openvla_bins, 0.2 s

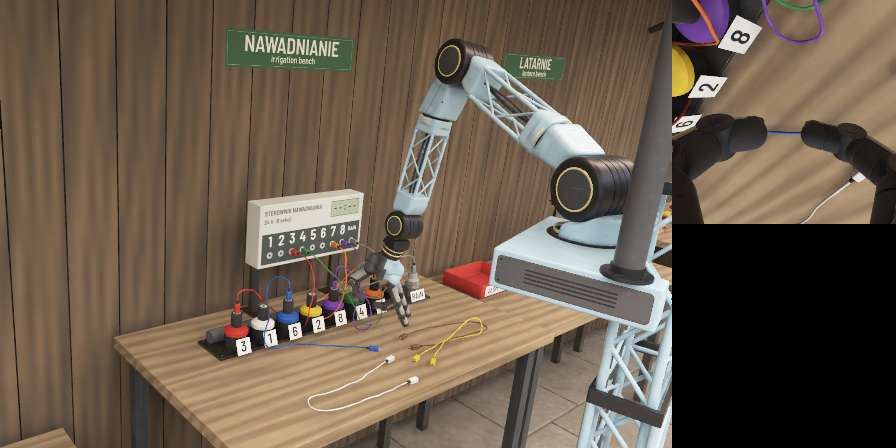R 95 239 1902, -35 85 40, 91 41 -6, 25, tips 0 -25 158, 30 122 159, 0 23 160, -30 123 159. Camera 868, 8 -96 -28

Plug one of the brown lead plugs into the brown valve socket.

143 133 134 107 135 129 42 128 128 128 128 128 128 128 128 128 128 128 128
